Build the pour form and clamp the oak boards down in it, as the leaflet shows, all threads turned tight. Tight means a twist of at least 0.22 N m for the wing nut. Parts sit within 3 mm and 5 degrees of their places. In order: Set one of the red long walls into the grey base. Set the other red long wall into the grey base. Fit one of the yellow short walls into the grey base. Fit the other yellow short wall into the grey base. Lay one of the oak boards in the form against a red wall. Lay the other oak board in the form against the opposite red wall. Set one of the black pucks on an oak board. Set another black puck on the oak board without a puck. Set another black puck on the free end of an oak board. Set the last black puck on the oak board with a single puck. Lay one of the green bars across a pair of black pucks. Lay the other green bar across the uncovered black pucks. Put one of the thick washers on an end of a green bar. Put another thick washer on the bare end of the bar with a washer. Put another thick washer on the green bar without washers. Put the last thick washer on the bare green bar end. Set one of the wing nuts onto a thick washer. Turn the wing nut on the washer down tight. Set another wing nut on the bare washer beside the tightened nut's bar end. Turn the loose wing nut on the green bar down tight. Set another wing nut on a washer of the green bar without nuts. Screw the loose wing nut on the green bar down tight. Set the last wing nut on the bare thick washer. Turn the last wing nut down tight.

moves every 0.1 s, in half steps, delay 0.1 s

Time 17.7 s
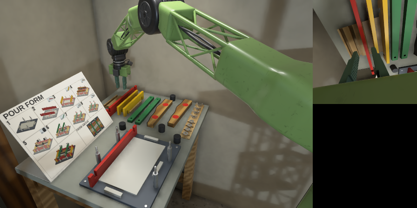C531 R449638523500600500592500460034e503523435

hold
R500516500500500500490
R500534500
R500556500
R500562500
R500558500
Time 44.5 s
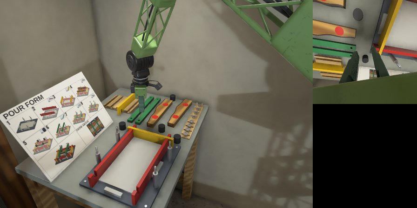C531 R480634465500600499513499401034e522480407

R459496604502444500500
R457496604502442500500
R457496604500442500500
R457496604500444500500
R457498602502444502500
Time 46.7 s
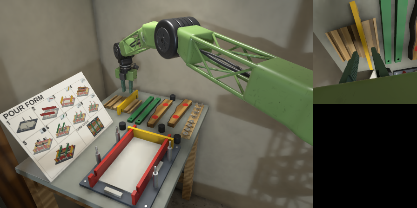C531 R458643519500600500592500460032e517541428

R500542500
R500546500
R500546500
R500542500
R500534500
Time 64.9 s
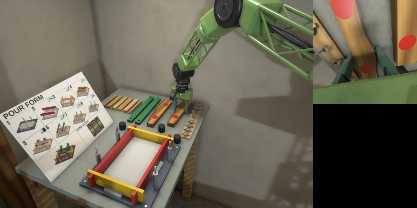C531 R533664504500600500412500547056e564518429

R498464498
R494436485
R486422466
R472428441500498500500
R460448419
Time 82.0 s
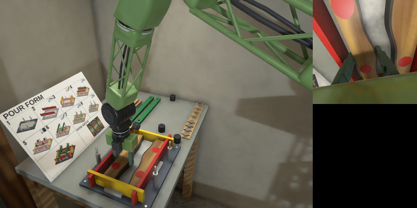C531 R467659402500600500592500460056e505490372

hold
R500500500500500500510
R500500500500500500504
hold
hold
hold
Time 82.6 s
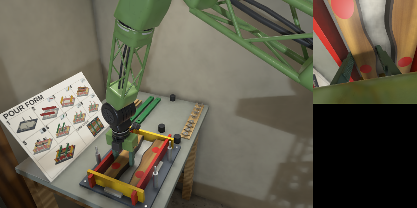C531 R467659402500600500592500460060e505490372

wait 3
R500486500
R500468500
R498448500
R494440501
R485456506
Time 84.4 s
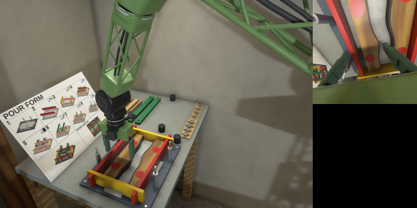C531 R463651403500600500592500460098e506484370

R491542505
R485526506
R481510508
R479500508500500500500
R481500508
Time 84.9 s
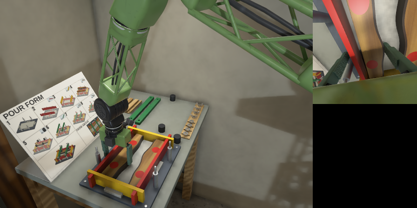C531 R459656405500600500592500460098e503491371

R489500505
hold
R498500500
hold
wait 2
R502486500
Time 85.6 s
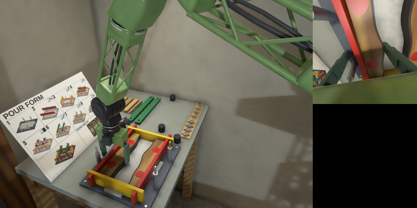C531 R458656405500600500592500460098e503491371

R502466500
R502436502
R501418512
R500416536
R499428566500500500460
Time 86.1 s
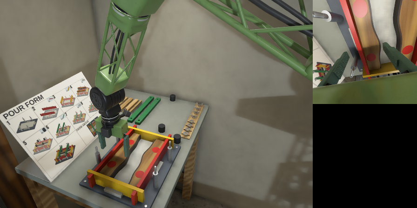C531 R458639409500600500592500460098e509480369

R498458590500500500460
R499484602500500500460
R498500608500500500463
R498502610
R500502611
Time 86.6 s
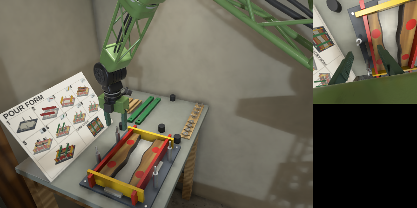C531 R458634435500600500592500460050e515486381

R498504610
R498514608
R497524602
R499550580
R500568554
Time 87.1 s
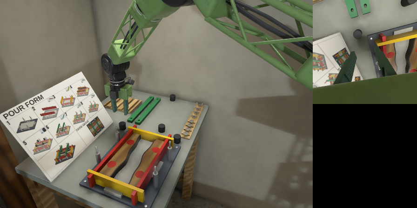C531 R458637461500600499592500460050e519504395

R499564528
R499546512
R500522502
hold
hold
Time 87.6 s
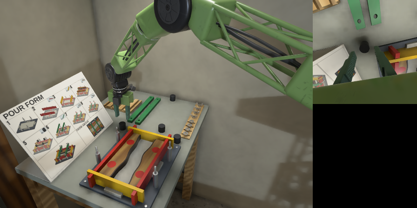C531 R458650466500600500592500460050e518514399

hold
hold
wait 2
R496512498500500500496
R494524495
R493536493
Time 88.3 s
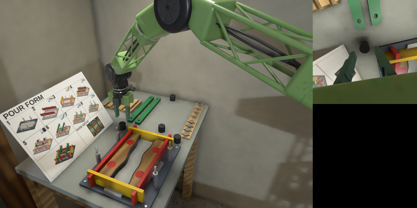C531 R457652466500600500592500460046e517515399

R494538495
R496538498
R500532500
R500516500
hold
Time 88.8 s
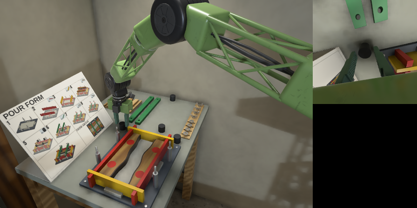C531 R456660465500600500592500460046e515522400

hold
R500500500500500500460
R500500500500500500460
R500500500500500500460
R500500500500500500463
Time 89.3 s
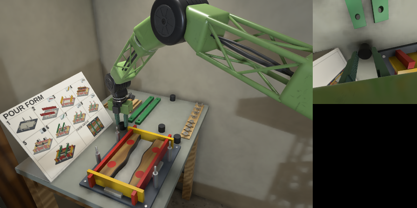C531 R456660465500600500592500460033e515522400

hold
hold
hold
hold
R500482500
R500462500
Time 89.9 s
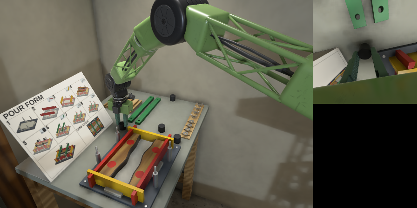C531 R456658465500600500592500460032e515521400

R500432500
R500412498
R501398486
R502398466
R499418438
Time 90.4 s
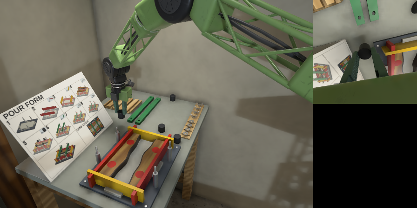C531 R456637462500600500592501460032e518502394

R499444411
R499472395
R500490389
R500500387
R500500385
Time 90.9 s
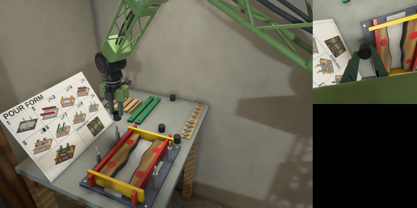C531 R456629435500600500592500460032e516483380

R500498385
R500500387
R500502387
R502506390
R500526405
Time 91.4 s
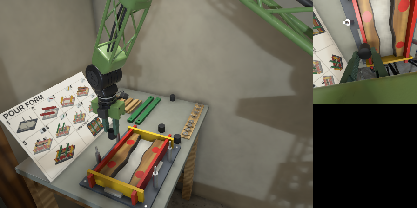C531 R456630402500600501592501460032e510472364

R500548426
R499554458
R500542482
R500524496
hold
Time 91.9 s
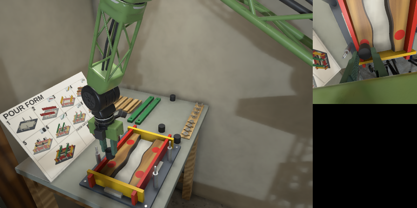C531 R456640394500600500592500460032e505477361

hold
hold
hold
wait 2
R500512500
R500524500
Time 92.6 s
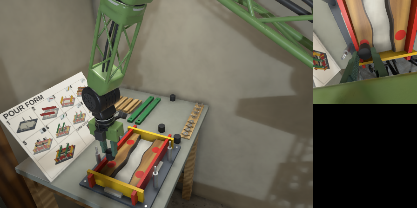C531 R456642394500600500592500460032e504478361

R500534502
R500534502
R500528500
R500520498
R500510500
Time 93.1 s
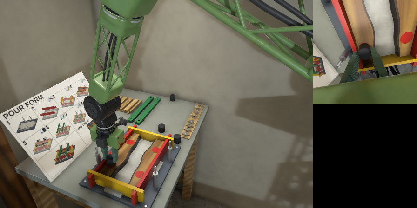C531 R456649394500600500592500460032e502483363

hold
hold
hold
R500500500500500500510
hold
hold
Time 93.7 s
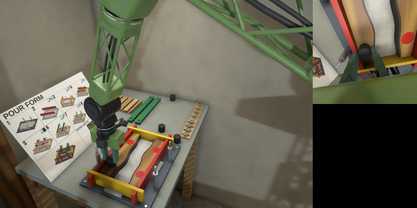C531 R456649394500600500592500460043e502484363

hold
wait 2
R500484500
R500464502
R507438509
R518426522
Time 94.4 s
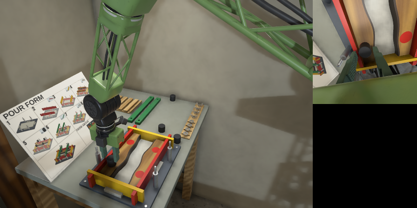C531 R456644394500600500592500460042e504478362

R535438548
R553464570500500500508
R561492585
R565506587
R565514587
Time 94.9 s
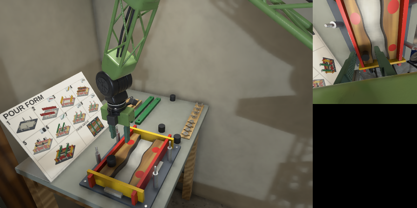C531 R468633411500600500592500460050e517472372

R565518587
R565516587
R565514589
R565514589
R563516587
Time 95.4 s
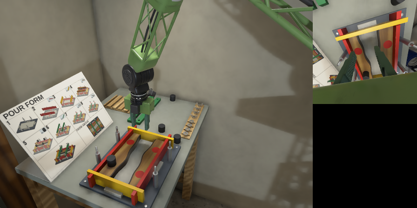C531 R486637434500600500592500460050e529477389

R563516587
R563518585
R558526579
R547538565
R530544539
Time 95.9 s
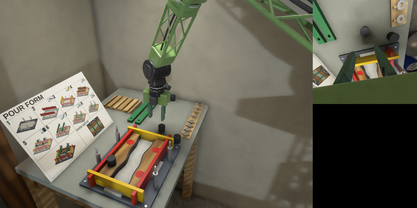C531 R502643456500600500592500460050e540486403

R512538517
R502522502
hold
hold
hold
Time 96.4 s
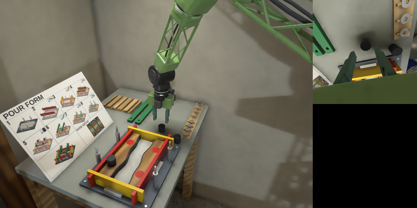C531 R504649459500600500592500460050e541490406

R500500500
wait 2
R502512502500500500496
R504526502
R504536502
R504540500
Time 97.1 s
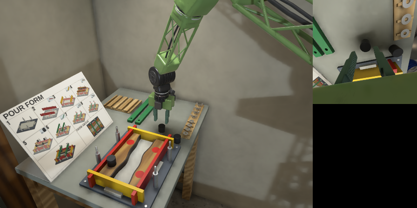C531 R505654460500600500592500460046e540494407

R502536500
R502530500
R500516500
hold
hold
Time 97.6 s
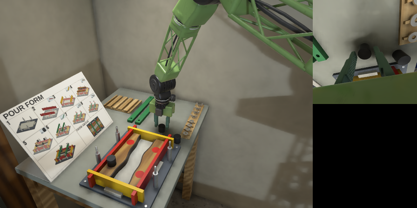C531 R505660460500600500592500460046e539498409

R500500500500500500460
R500500500500500500460
R500500500500500500460
R500500500500500500462
R500500500
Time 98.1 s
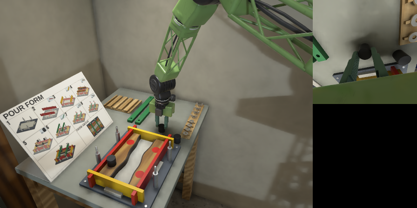C531 R505660460500600500592500460033e539498409

hold
hold
hold
R500484500
R498464498
R498438486
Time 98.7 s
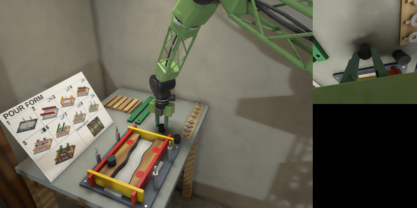C531 R505658460500600500592500460032e540495408

R495424467
R492424443
R488438420
R484458404
R483468396
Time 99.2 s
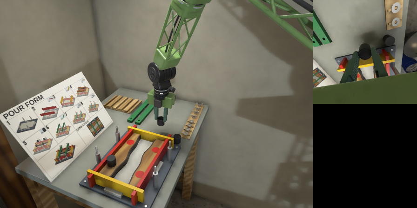C531 R503641446500600500592501460032e538477396

R483474394
R483476398
R484488404
R487504414
R492522445
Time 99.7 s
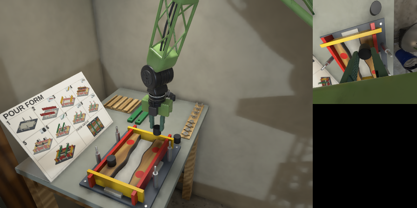C531 R499636417500600500592500460032e531467382

R496530477
R500522496
hold
hold
hold
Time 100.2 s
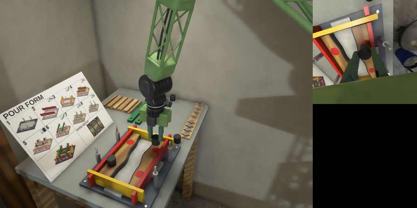C531 R498640414500600500592500460032e528470382

hold
hold
R500500500
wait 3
R500512500
R500524500
R498534500
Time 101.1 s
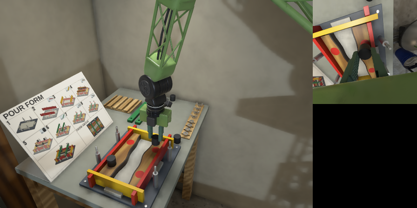C531 R498642414500600500592500460032e528472383

R498534500
R500528500
R500520500
hold
R500504500
